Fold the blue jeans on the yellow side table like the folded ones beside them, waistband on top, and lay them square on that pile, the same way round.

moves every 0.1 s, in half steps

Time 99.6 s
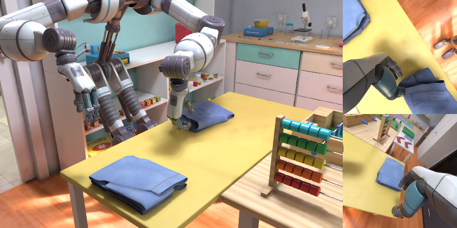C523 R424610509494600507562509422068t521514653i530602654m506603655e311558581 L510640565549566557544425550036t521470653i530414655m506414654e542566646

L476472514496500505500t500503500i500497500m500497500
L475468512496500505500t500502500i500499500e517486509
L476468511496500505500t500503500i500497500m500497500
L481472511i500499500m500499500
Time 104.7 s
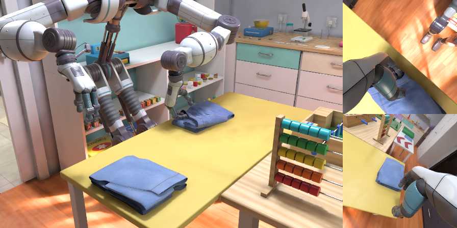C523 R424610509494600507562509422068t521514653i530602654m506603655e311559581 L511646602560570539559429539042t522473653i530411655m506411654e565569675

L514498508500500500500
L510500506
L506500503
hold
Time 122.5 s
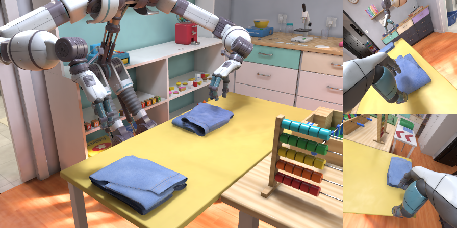C523 R436618518503597523553518417068t521514653i530602654m506603655e317568578 L550636619490599489565515575069t521487653i530397655m505397654e573581755

R533518525513510495500e518524492
R536518526513510495500e520524491
R538518526514510496500e524524489
R540518530514510496500e525526488
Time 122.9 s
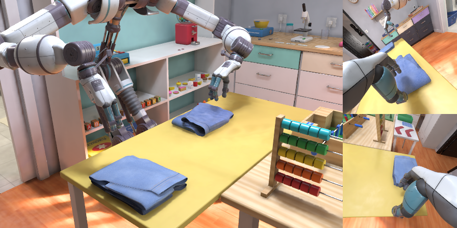C523 R444622524509594534547526415068t521514653i530602654m506603655e321573576 L550636619490599489565515575069t521487653i530397655m505397654e573581755

R542516529514510496500e525526488
R543516531516510495500e527526487
R546512531514510496500e529524486
R547514533515512498500e531526486
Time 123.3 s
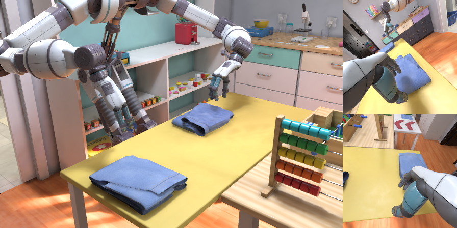C523 R453625531514589543541534415068t521514653i530602654m506603655e327578573 L550636619490599489565515575069t521487653i530397655m505397654e573581755

R550512534515512498500e535524484
R551510535515510498500e534522483
R550510538515510498500e536520482
R550508538516510500500e537520481
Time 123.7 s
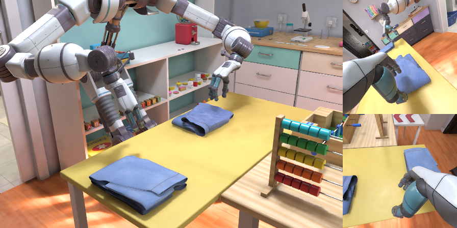C523 R464627539518584551535543417068t521514653i530602654m506603655e334583569 L550637619490599489565515575069t521487653i530397655m505397654e573581755

R550508538514510501500e539518480
R552506537513510502500e541518479
R550504538514512504500e543514478
R550502538514510504500e543512478
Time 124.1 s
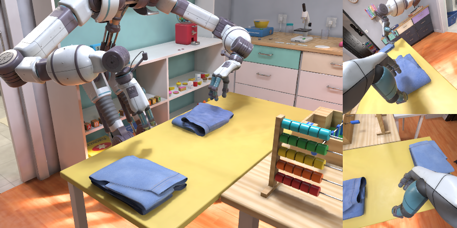C523 R475628547521579558528552419068t521514653i530602654m506603655e343586564 L550636619490599489565515575069t521487653i530397655m505397654e573581755

R547502537512510505500e544510477
R547502537512510505500e544508477
R547500537510510506500e546504476
R544498537510510506500e546502476
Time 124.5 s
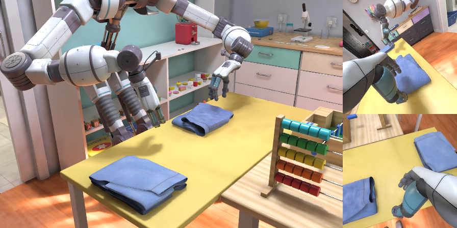C523 R485628555523575563520560422068t521514653i530602654m506603655e353588559 L550636619490599489565515575069t521487653i530397655m505397654e573581755

R542498536508510507500e545500474
R541498534507510508500e547498473
R540496533505510509500e549494474
R535494533505510509500e548492475
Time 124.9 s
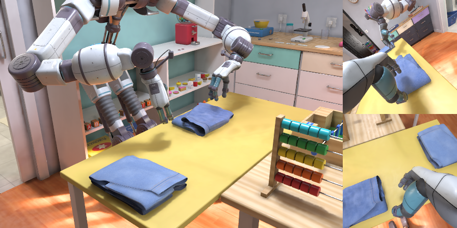C523 R493628563523573565510564424068t521514653i530602654m506603655e363588554 L550636619490599489565515575069t521487653i530397655m505397654e573581755

R534496531503510510500e546490476
R530496529503510510500e548488475
R528494525502510511500e545484474
R524496525502510511500e545482474
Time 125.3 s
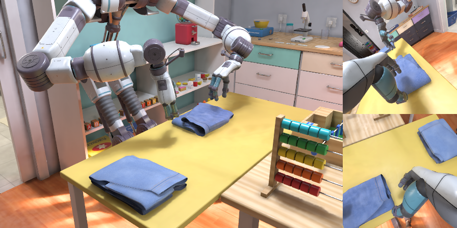C523 R500627569523573565500566425068t521514653i530602654m506603655e372585549 L550637619490599489565515575069t521487653i530397655m505397654e573581755

R524494521499510510500e544480477
R520494519497510511500e544478477
R519494517497510511500e543476478
R515496514497510511500e541476479
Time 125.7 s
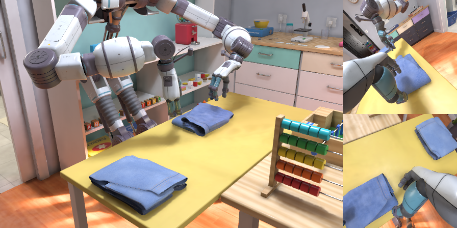C523 R504626573522575562489565425068t521514653i530602654m506603655e381581544 L550637619490599489565515575069t521487653i530397655m505397654e573581755

R513494511494510510500e539474480
R511494507493512511500e539472480
R510494506493512511500e537470481
R506494503493510511500e534470483
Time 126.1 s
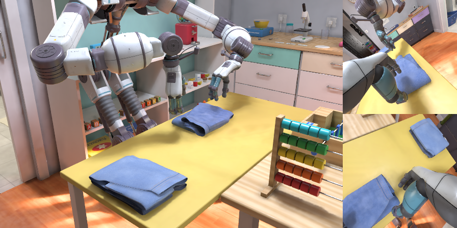C523 R506625575521580557477560423068t521514653i530602654m506603655e389575540 L550636619490599489565515575069t521487653i530397655m505397654e573581755

R505494501492510509500e532470484
R504494500492512509500e529470483
R503494498491512508500e529470486
R501492495491510508500e527468487
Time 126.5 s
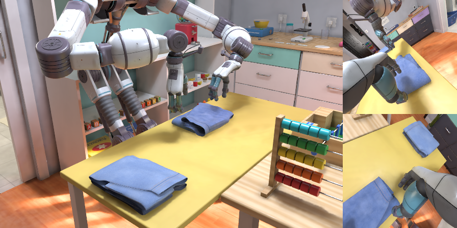C523 R507624574520584550467554422068t521514653i530602654m506603655e396569536 L550637619490599489565515575069t521487653i530397655m505397654e573581755

R499492494491510508500e525468488
R499494494491510508500e525470488
R499492491490510506500e524470489
R498492489490510506500e523472491
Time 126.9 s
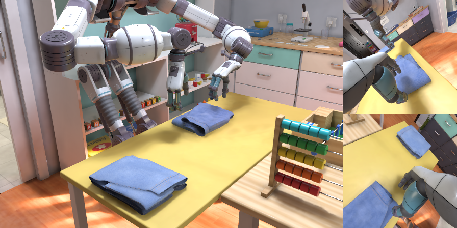C523 R507623573519589542459546421068t521514653i530602654m506603655e400562534 L550637619490599489565515575069t521487653i530397655m505397654e573581755

R496492489490510506500e518472492
R496492489490510506500e518472492
R496494489490508506500e517474493
R496494489491508505500e515476494
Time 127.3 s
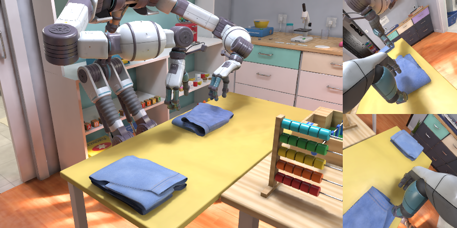C523 R506622570518592534452539421068t521514653i530602654m506603655e404556532 L550636619490599489565515575069t521487653i530397655m505397654e573581755

R496494489491508505500e513478495
R496494489493508504500e511480496
R497492490492506502500e511480496
R495494491493506504500e511480496
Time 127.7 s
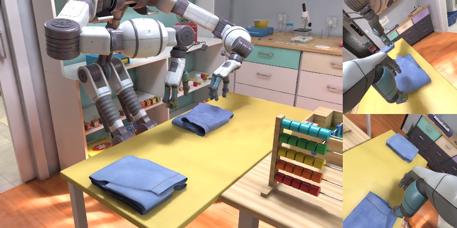C523 R505621567518594528446533422068t521514653i530602654m506603655e406552531 L550636619490599489565515575069t521487653i530397655m505397654e573581755

R498494492495504503500e507484496
R498494492494504501500e506488499
R496498493e504492500
R499496494497504502500e503490498
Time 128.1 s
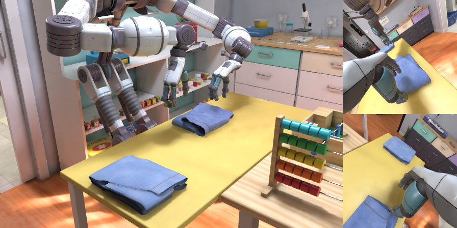C523 R504619565517596524444529423068t521514653i530602654m506603655e407549531 L550636619490599489565515575069t521487653i530397655m505397654e573581755

R498498497e503492498
R499498498498502501500
hold
hold
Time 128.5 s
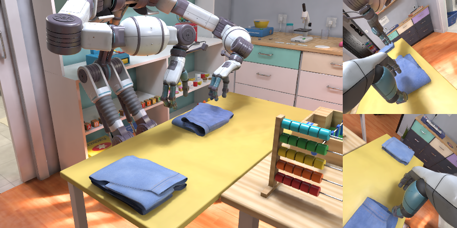C523 R504619565517596522442528423068t521514653i530602654m506603655e408548530 L550636619490599489565515575069t521487653i530397655m505397654e573581755

hold
R501502502 L500502500
R505504504
R508506507498500501500 L500506500
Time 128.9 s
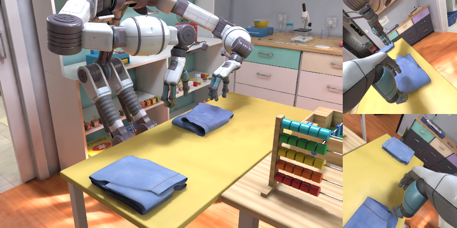C523 R504620565517596522442528423068t521514653i530602654m506603655e408548530 L550637619490599489565515575069t521487653i530397655m505397654e573581755

R510510510 L500508500
R512514514498502501500e524502502 L500510500
R513516515498502501500e531494501 L500510500
R517518518497502502500e537488500 L500512500
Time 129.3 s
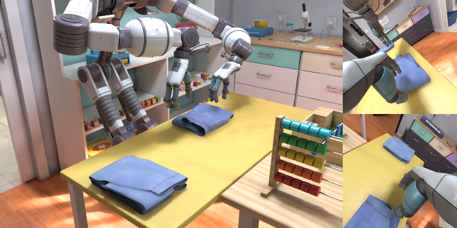C523 R507623568516597520441526424068t521514653i530602654m506603655e413549531 L550639619490599489565515575069t521487653i530397655m505397654e573582755

R518522520497502502500e541496504 L500516500
R520524519497502502500e544492504 L500516500
R520528519498502504500e547490505 L500518500
R520530519497504502500e545498506 L500518500
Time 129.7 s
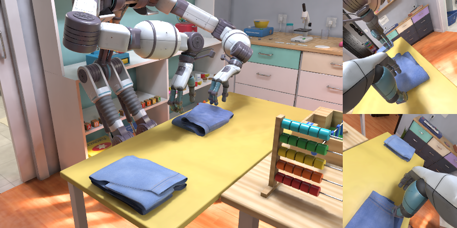C523 R511628572514597518439523424068t521514653i530602654m506603655e422547531 L550642619490599489565515575069t521487653i530397655m505397654e572583754

R518530520497504502500 L501518502
R515536519498502504500 L501520502
R514534517497502502500 L502518499
R512536514497502502500 L500520500
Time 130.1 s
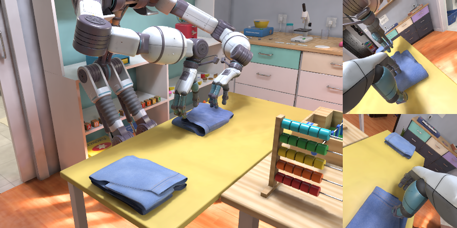C523 R514635575513598515437520425068t521514653i530602654m506603655e430550533 L550646619490599489565515575069t521487653i530397655m505397654e571585754

R511536512495504503500 L498520501
R508538509 L500520500
R506538506497502502500 L500520500
R505536504 L500518500
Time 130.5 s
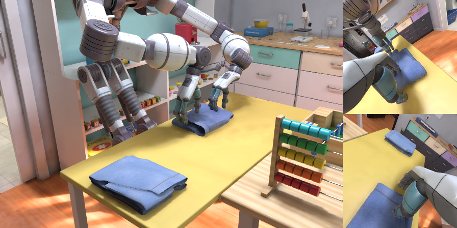C523 R516643577511599512435517426068t521514653i530602654m506603655e435555536 L550651619490599489565515575069t521487653i530397655m505397654e570587754

R503536505498500501500 L499518498
R502536503498500501500 L499516498
R504534502498500501500 L500516500
R504530502498500501500 L501514502
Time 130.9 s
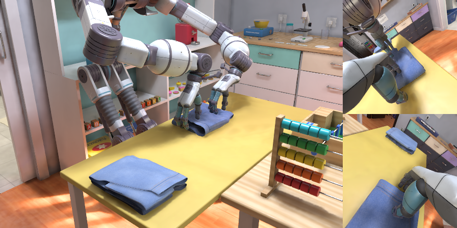C523 R517650578510599511435515425068t521514653i530602654m506603655e438559537 L550654619490599488565516575069t521487653i530397655m505397654e570588754

R499528503498500501500 L500514500i499500500
R498524501498500501500 L500514500m501499500
R500520500 L501514502e501498497
R502514499 L501514502
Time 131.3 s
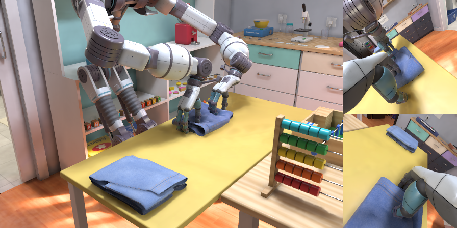C523 R517654578510599511435514425069t522513653i530602654m506603655e439561539 L550655619489599488565516574070t521487653i530396654m506397654e569589754

R502510499t500499501 Lm500499501
Ri500501500 L501514502t501501500
R501510502t500500501 Li500502500
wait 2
Rt500499500i500500501
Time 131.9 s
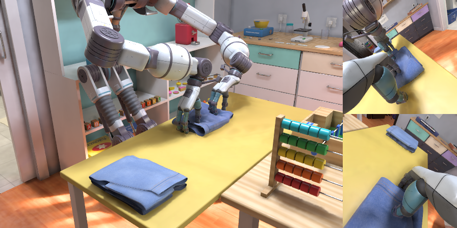C523 R517654578510599510435514425069t521513654i530602654m506603654e439561539 L550655619490599488565516574070t521487653i530396654m506397654e569588754

R503510501503500498500 L500512500499500503500t501500500i500501500
R503508501505500497500t500505500i500496500m500498500 L499510498496500505500t501495500i500504500m500502500
R502510503507498496500t501514499i500490499m500495499 L499512498496500505500t501485499i500510500m500505500
R505510504t501517498i500487499m500494499 L498512497498500504500t502480498i500512499m500506499
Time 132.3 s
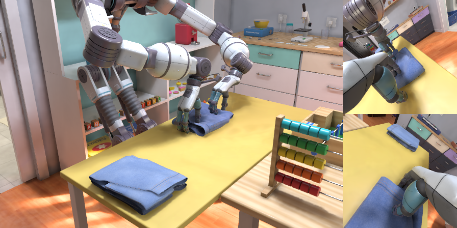C523 R517654578512598513436518425060t522518653i530597654m506600654e437561538 L550655619487598485564520574060t521480653i530400655m506400654e569589754

R505510504505500497500t501525496i500482498m500490499 L495512496498500504500t502473496i500517498m500509498
R504508502t501524496i500486498m500490499 L498510497497500502500t501479496i500519498m500510499
R501506502503500498500t501522496i500488498m500491499 L499508498497500502500t500491499i500514499m500508500
R498506501503500498500t501517497i500493499m500494499 L500506500497500502500t499516504i500497501m500498502
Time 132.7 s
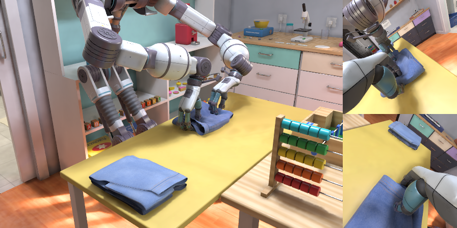C523 R519655580515598516436521426036t522529652i530582652m506589653e437562538 L549655617485597482564524573030t523459650i530409654m506409654e568591754

R497506499503500498500t501512498i500498500m500496500 L500506500499500503500m500500501
R499506498503500498500t500509499i500500501m500498501 L500506500499500503500t499508502i500501500m500500501
R502506499505500497500t500504500i500502501m500500501 L499508498498500504500t499504501i500505500m500502500
R503506501505500497500t499496501i500506502m500501501 L499510498496500505500i500502500
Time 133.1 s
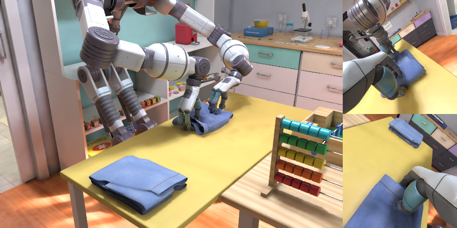C523 R519655580517597519437526427033t522531652i530583653m506587654e435562538 L549655617482596480563527573042t522470653i530407655m506408655e567592755

R502506503505500497500m500501501 L496510498496500505500i500504500m500504500
R502506503505500497500t499498501i500502501m500500501 L496512498496500505500t499500500i500506500m500505500
R502508503505500497500t500502500 L495512496494500506500i500506500m500505500
R505508504507500496500t500509498i500496499m500498499 L495512496492500507500t500496499i500503499m500501499
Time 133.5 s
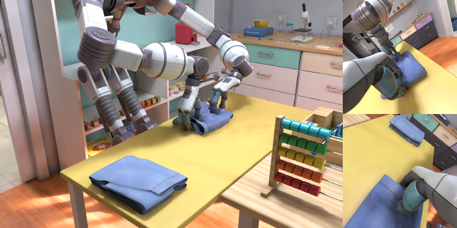C523 R519654580520596521437529428036t522530653i530585654m506588655e432562537 L548654616480595477562531572037t522470653i530412655m506413654e566593755

R506508506509500495500t501518496i500490498m500494498 L495512496492500507500t501485497i500509498m500504499
R506508506508500493500t502525493i500484496m500491497 L497512495491500508500t502475494i500516496m500507498
R505506504508500493500t503526492i500485496m500492498 L495510496491500508500t502474492i500518495m500509498
R502504503509500492500t502524492i499486496m500492498 L496506498491500508500t502480493i499517495m500508498
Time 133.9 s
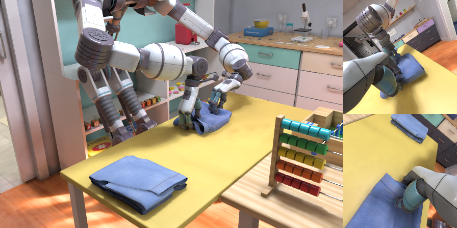C523 R520655582524593527439536429017t522541651i530576652m506582652e430562537 L547655615475592471561538570011t523449648i530419653m506418653e563596756

R499506503509500492500t502523493 L499506498491500508500t501486495i499516495m500508498
R498508501511500491500i500487496m500494499e476496495 L499506498489500509500i499515496
R501508502511498491500t502522492m500494499 L499504498489500509500t501488496i500516496m500507498
R502506503513498490500t502522492i500485496m500493499 L497506499488500511500t502487495i500516496m500507498
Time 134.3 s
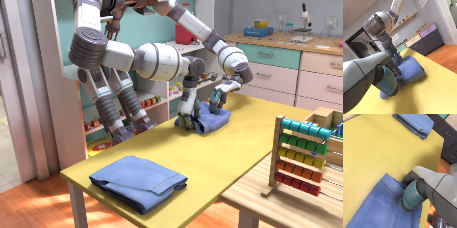C523 R521655582529590533442544432014t522543651i530576653m506579652e425561535 L547655615469588464558547566007t523449649i529422653m506422653e560600757

R502508503516500488500t503523492 L499506498485500513500t502485495i500516495m500508498e480524502
R502508503515500487500i499485495m500493498 L499508498485500513500i500516495
R502508503510500490500t503523492i500484495 L499506498489500509500t502484494i500517494
R504510507506500494500t503524491m500493498 Lt502483494m501508497
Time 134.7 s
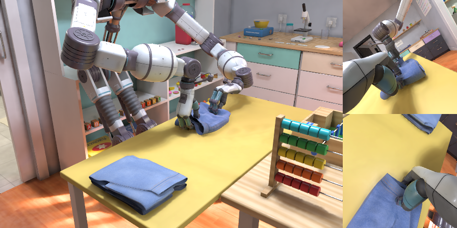C523 R521654582535585540445553436011t522544651i530575653m506576652e419561534 L546655614463582456554557562006t523448649i530422654m505422653e556605758

Ri500483494 L501504497m501509497
R503510505 Li499518494
Rt503525491i499483494
Rm501494499 Lt501483493
Li500519494m500509497
Ri499482494m501493498
Rt503526490m500493498 Lt502482493
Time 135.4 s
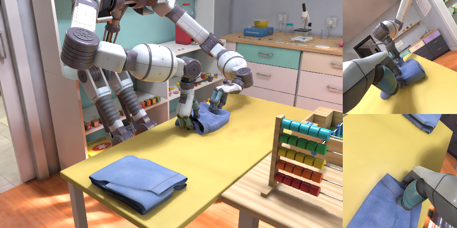C523 R521654582535585540445553436010t522544652i530575654m506575653e418562534 L546655614463582456554557562005t523449650i530423655m506423654e556605758

Li499519493m501510496
Ri500482493m500493498 Lt501481493
Rt503527490
hold
Lt502481492i500520493m500510496
Ri499482493
R503508505 L499502498
R503506505 L499500498t501480492
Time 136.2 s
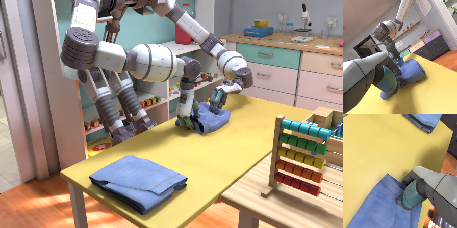C523 R521654582535585540445553436010t522544652i530574654m506575653e418562534 L546655614463582456554557562005t523449650i530423655m506424654e556605758

R503502505 L499496498
R503494505m500492497 L499490498
R502488503i499481493 L499484498m501511496
R501480502 L500480500
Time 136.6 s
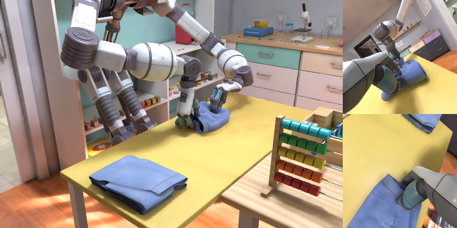C523 R521652583536584541445554436010t522544652i530574654m506575653e418561534 L546653614463582456554557562005t523449651i530424655m506424655e556604758

R498476501 L500476500
R500472500 L500472500i499520492
R500472500t503527489 L500472500t502479491
R500470500 L500472500501500502500m500510495
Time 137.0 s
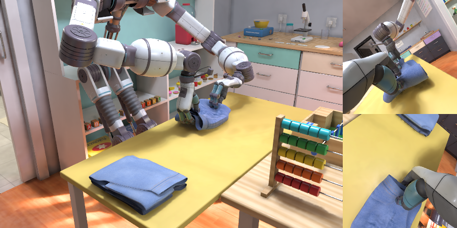C523 R521647583536584541445554436009t521544652i530573654m505575653e417559534 L546647614463582456554557562005t523449651i529424654m506425655e558602759

R500472500 L500472500i500520493
R499472498 L501472502e512484505
R499472498 L499472503
R500474500 L501474502t502478491
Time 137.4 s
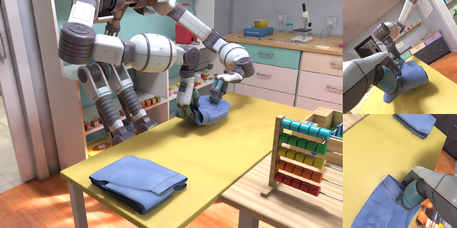C523 R521641582536584541445554436009t521544652i530573654m505575653e416556533 L546641614463582457554557562005t523450651i530424655m506425654e560599760

R500478500 L500478500m500510496
R497482499 L500480500
R499484498 L500486500
R499490498 L501490502i499520492
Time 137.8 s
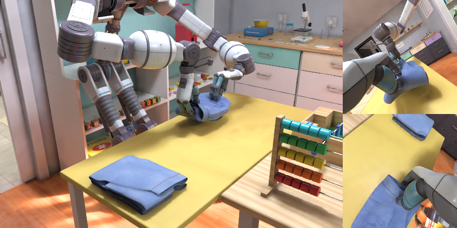C523 R521637582536584541445554436009t521544652i530573654m505575653e416555532 L546638614463582457554557562005t523450651i530424655m505425655e561598761

hold
R498498501 Lm501510495
L500500500
hold
R500500500
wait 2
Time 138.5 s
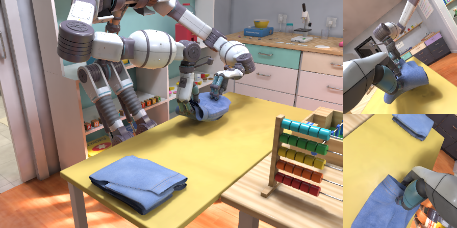C523 R521637582536584541445554436009t521544652i530573654m505575653e416555532 L546637614462582457554557562005t523450651i529424655m506425654e561598761

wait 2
R500498500
R502498499500498500500 L500498500500498500500
R504496495500496500500 L501496502500496500500
R506494494500494500500 L499494503500496500500
R509492495500494500500 L499492503500494500500
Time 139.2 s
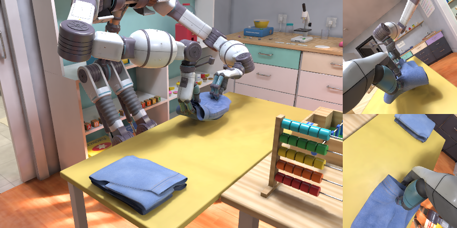C523 R522636582534584542447554435009t521544652i530573654m505575653e416554532 L546636615464582456552557563005t523450651i529424655m506425654e561597762

R509492495500492500500 L498492501500492500500
R512490493500490500500 L499490503498490501500
R514488492500488500500e508486498 L499490503498488501500
R516488491502486499500e511484498 L499488503500486500500
